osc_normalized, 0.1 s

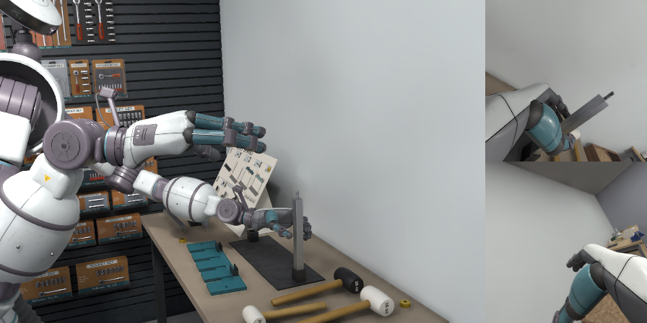R 397 -667 532, 94 9 -34, 21 -92 34, 119, tips 21 -14 152, 30 130 154, 6 130 155. L 767 -171 152, 1 -99 -16, -100 -2 2, 33, tips 21 -31 153, 30 -85 155, 6 -85 154. Base. Camera 114 -1455 693, 35 91 -22, 93 -37 -4

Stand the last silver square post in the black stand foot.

[0.000, 0.000, 0.000, 0.000, 0.000, 0.000, -1.00, 0.000, 0.000, 0.000, 0.000, 0.000, 0.000, 0.000, 0.000, 0.000, 0.000, 0.011, 0.003, 0.000, 0.000, 0.000, 0.44, 0.000, 0.000, 0.000, 0.000, 0.000, 0.000, 0.000, 0.000, 0.000, 0.000, 0.000, 0.000]
